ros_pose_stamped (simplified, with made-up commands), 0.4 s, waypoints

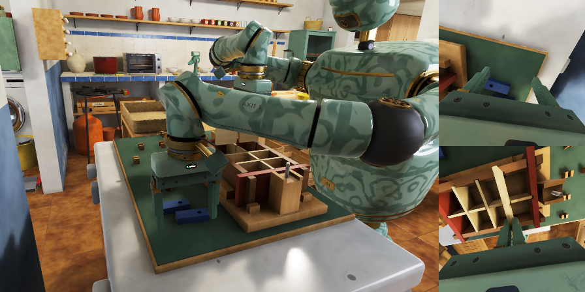R 417 -38 158, 0 0 -100, 9 -100 0, 5. L 636 189 58, 0 0 -100, 100 8 0, 88. Base. Camera 740 632 347, -32 -89 -32, -94 33 4
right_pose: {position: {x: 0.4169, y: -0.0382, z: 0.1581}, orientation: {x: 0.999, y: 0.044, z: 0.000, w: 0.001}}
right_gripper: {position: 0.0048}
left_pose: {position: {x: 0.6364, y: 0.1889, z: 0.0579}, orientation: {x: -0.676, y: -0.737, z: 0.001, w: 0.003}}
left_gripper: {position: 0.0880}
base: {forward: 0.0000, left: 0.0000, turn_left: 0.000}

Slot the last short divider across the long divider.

right_pose: {position: {x: 0.4164, y: -0.0391, z: 0.1446}, orientation: {x: 0.999, y: 0.044, z: 0.000, w: -0.003}}
right_gripper: {position: 0.0000}
left_pose: {position: {x: 0.6215, y: 0.1536, z: 0.0669}, orientation: {x: -0.708, y: -0.706, z: 0.003, w: 0.001}}
